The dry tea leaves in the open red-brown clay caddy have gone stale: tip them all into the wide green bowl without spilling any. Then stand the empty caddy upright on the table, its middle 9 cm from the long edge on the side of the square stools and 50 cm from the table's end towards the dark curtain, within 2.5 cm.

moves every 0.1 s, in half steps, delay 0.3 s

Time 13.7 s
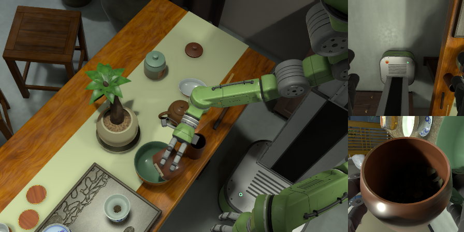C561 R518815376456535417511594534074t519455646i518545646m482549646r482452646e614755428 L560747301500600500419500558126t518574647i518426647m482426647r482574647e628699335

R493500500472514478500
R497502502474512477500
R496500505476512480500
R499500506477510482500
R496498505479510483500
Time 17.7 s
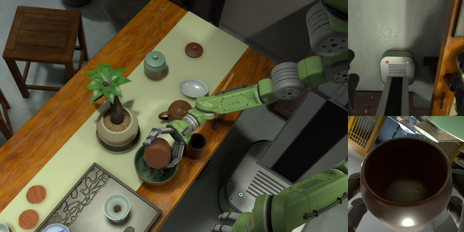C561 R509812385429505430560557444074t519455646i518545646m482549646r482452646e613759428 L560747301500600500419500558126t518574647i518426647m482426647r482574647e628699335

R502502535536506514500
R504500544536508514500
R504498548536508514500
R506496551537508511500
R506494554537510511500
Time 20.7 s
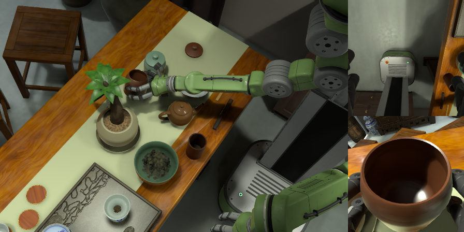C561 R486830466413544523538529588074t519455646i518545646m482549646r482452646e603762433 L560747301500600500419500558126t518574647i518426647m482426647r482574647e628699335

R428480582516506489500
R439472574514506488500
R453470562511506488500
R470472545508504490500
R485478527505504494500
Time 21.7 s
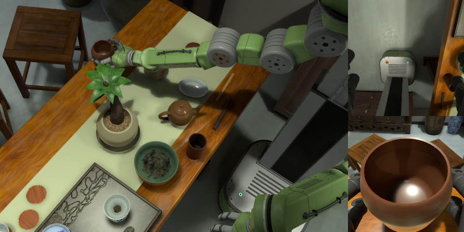C561 R455825496423548542547500588074t519455646i518545646m482549646r482452646e561746449 L560747301500600500419500558126t518574647i518426647m482426647r482574647e628699335

hold
hold
hold
R506494498
hold
hold
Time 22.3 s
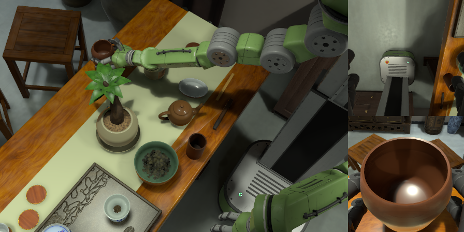C561 R455825496423549542548500588074t519455646i518545646m482549646r482452646e560746450 L560747301500600500419500558126t518574647i518426647m482426647r482574647e628699335

hold
R503498501 L507502503
R504512499e498518501 L507516503e498516501
R506530501e500536500 L506532501e497532499
R507546500e498550501 L506546501e497546499
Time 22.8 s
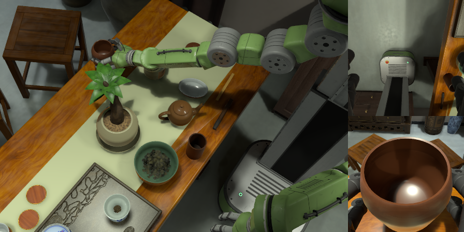C561 R455825496423548542548500588074t519455646i518545646m482549646r482452646e561746449 L560747301500600500419500558126t518574647i518426647m482426647r482574647e628699335

R503550501e496554501 L504552499e497550499
R502548499e496554501 L506554501e497552499
R503542501e497548499 L506548501e497548499
R504530499e499536498 L506534501e496538501
R506514501e497520499 L506516501e496520501
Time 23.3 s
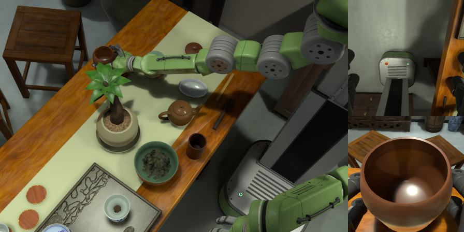C561 R455837496423549542548500588074t519455646i518545646m482549646r482452646e561756449 L560758301500600500419500558126t518574647i518426647m482426647r482574647e628709335

Le497504499
hold
hold
hold
R503496498t500536492i500447482m500446484r500553484
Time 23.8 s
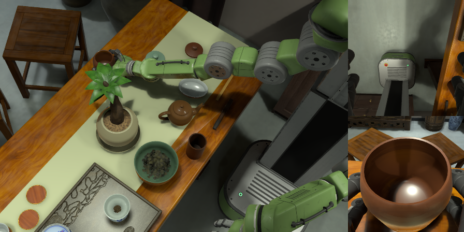C561 R455842496423549542548500588074t519455646i518545646m482549646r482452646e561764449 L560764301500600500419500558126t518574647i518426647m482426647r482574647e628717335

Rt500517498i500474496m500474497r500526497
R506494498t500499500i500500501m500500501r500500501
Ri500501500m500501500r500499500
Rt500499500i500501500m500501500r500499500
R503492501t500499500i500501500m500501500r500499500e502504499
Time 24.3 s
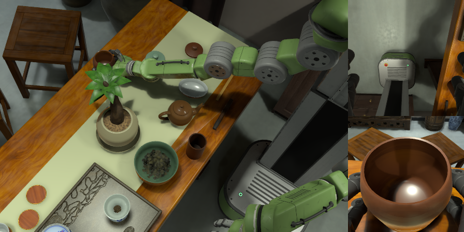C561 R455842496423549542548500588075t519454646i518545647m482549646r482452646e561763449 L560764301500600500419500558126t518574647i518426647m482426647r482574647e628717335

Rt500497500i500502500m500502500r500497500e502504499
R504492499t500490500i500509500m500509500r500491500
R506484498t500486501i500514500m500513500r500487500e505496497 Le497500499
R509474499t500485501i500517500m500516500r500484500
R509462499t500487501i500517500m500514500r500484500
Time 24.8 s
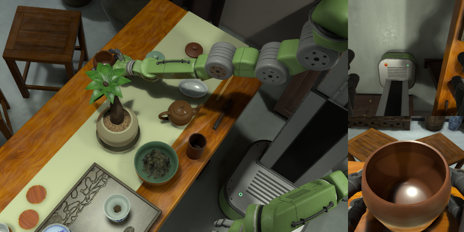C561 R455842496423549542548500588083t519450646i518549647m482553646r482448647e561764449 L560764301500600500419500558126t518574647i518426647m482426647r482574647e628717335

R510458498t500489500i500513499m500509500
R511444495t500492500
R516430491t500497500i500502500
R518416490
R519412489
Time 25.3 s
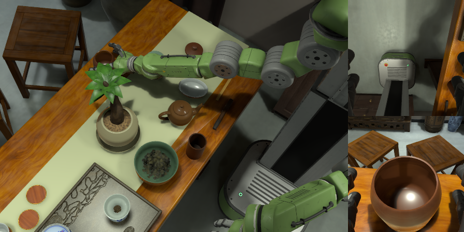C561 R457834496423549542548500588126t519428647i518573647m482574646r482426647e565760448 L560764301500600500419500558126t518574647i518426647m482426647r482574647e628717335

R519416492e544494482
R515428494
R513444494e525500490
R509460496e514504493
R506476498e509506496
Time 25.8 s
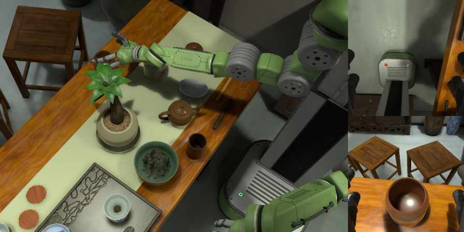C561 R461814493423549541548500588126t519426647i518574647m482574647r482426647e577756443 L560764301500600500419500558126t518574647i518426647m482426647r482574647e628717335

R503486501
hold
hold
hold
hold
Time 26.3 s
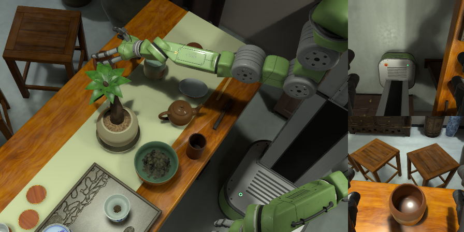C561 R462806492423549542548500588126t519426647i518574647m482574647r482426647e581756441 L560764301500600500419500558126t518574647i518426647m482426647r482574647e628717335

hold
hold
hold
hold
hold
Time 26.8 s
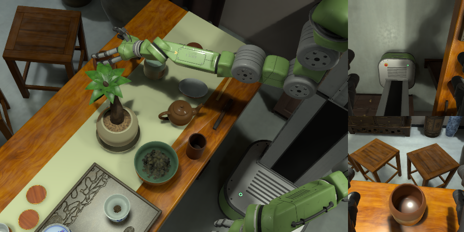C561 R462806492423548542548500588126t519426647i518574647m482574647r482426647e581756441 L560764301500600500419500558126t518574647i518426647m482426647r482574647e628717335

hold
hold
hold
hold
hold
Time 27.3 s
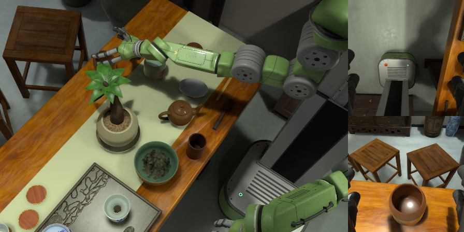C561 R462806492423548542548500588126t519426647i518574647m482574647r482426647e581756441 L560764301500600500419500558126t518574647i518426647m482426647r482574647e628717335

done
